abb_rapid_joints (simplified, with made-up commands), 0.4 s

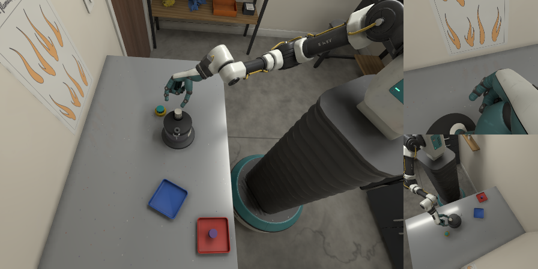R joints 0 37 104 22 -47 79, 528 -397 1011, 54 47 -70, 65 -76 -1, 32, tips 15 15 124, 15 79 125, 7 43 74, -10 40 66, -21 39 59. Torso joints 461. Base. Camera 684 39 1605, -27 -40 -88, -90 43 9
MoveAbsJ [0.0,36.8,103.7,21.6,-47.0,78.8], v10, fine, tool0;
g_MoveTo 31.7;
Set_thumb [15.0,14.6,124.4];
Set_index [14.7,79.4,125.5];
Set_middle [6.6,43.3,73.8];
Set_ring [-10.0,40.1,65.6];
Set_little [-21.4,39.1,59.3];
Set_torso [460.6];
Set_base [0.0,0.0,0.0];

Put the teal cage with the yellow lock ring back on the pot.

MoveAbsJ [3.5,44.7,88.1,43.1,-36.4,61.7], v300, fine, tool0;
g_MoveTo 32.0;
Set_thumb [15.0,14.3,124.4];
Set_index [14.8,79.6,125.5];
Set_middle [6.6,43.6,73.5];
Set_ring [-10.1,40.2,65.7];
Set_little [-21.1,39.1,59.3];
Set_base [0.0,0.1,0.0];
